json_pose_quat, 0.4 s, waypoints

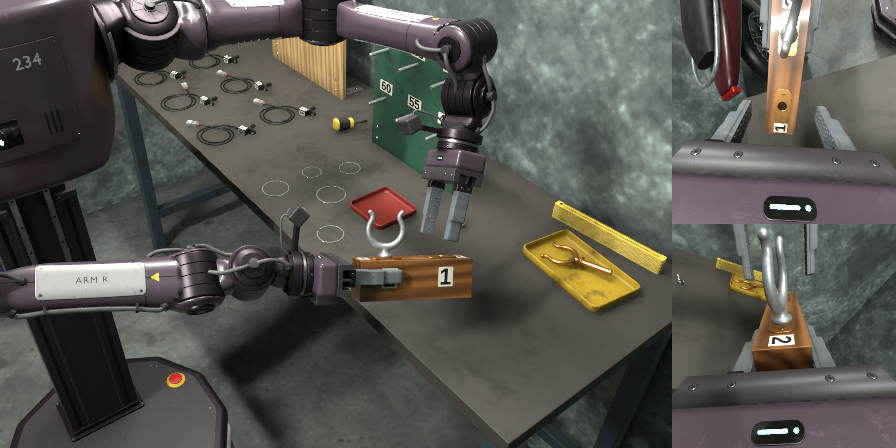R 496 382 152, 39 90 -19, 82 -25 51, 45. L 500 481 193, 33 -49 -80, -83 25 -50, 75. Camera 1037 -103 810, -64 46 -61, 59 81 0
{"right": {"position": [0.496, 0.382, 0.152], "rotation": [0.192, -0.509, -0.580, -0.606], "gripper": 0.045}, "left": {"position": [0.500, 0.481, 0.193], "rotation": [0.004, -0.525, 0.792, -0.313], "gripper": 0.075}}

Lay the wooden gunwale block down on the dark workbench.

{"right": {"position": [0.496, 0.381, 0.154], "rotation": [0.194, -0.508, -0.578, -0.609], "gripper": 0.032}, "left": {"position": [0.527, 0.442, 0.131], "rotation": [0.012, -0.526, 0.791, -0.313]}}
